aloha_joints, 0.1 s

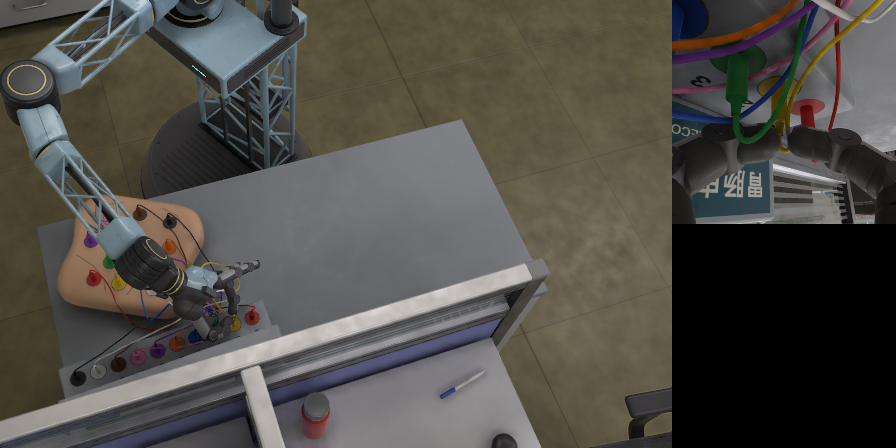R joints -1 87 83 84 -58 55 -132, 552 645 142, -34 52 -78, -88 -46 8, 5, tips 0 -15 158, 30 122 159, 0 13 161, -30 125 156. Torso joints 548. Base. Camera 952 1186 1811, -39 -28 -88, -67 74 6
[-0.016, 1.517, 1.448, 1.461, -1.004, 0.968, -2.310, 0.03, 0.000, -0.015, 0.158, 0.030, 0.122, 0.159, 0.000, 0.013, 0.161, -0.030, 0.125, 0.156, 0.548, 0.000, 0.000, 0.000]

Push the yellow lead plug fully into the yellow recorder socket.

[-0.018, 1.526, 1.439, 1.458, -1.008, 0.960, -2.316, 0.00, 0.000, -0.013, 0.158, 0.030, 0.125, 0.157, 0.000, 0.007, 0.160, -0.030, 0.126, 0.156, 0.548, 0.000, 0.000, 0.000]
